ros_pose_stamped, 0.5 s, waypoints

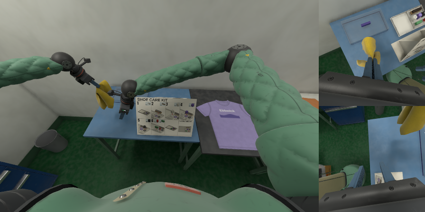R 535 233 255, -5 43 -90, 100 10 0, 45. L 707 411 338, 31 -27 -91, -66 -75 0, 3. Base. Head 0 48. Camera 142 6 774, 66 0 -75, 0 -100 0
right_pose: {position: {x: 0.5351, y: 0.2334, z: 0.2552}, orientation: {x: -0.655, y: -0.723, z: -0.147, w: 0.165}}
right_gripper: {position: 0.0449}
left_pose: {position: {x: 0.7067, y: 0.4111, z: 0.3378}, orientation: {x: 0.916, y: -0.343, z: 0.196, w: 0.072}}
left_gripper: {position: 0.0025}
base: {forward: 0.0000, left: 0.0000, turn_left: 0.000}
head: {pan: -0.002, tilt: 0.839}

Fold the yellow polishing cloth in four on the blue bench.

right_pose: {position: {x: 0.5856, y: 0.2778, z: 0.2913}, orientation: {x: -0.593, y: -0.726, z: -0.220, w: 0.270}}
left_pose: {position: {x: 0.6614, y: 0.4655, z: 0.3549}, orientation: {x: 0.841, y: -0.452, z: 0.262, w: 0.142}}
left_gripper: {position: 0.0055}
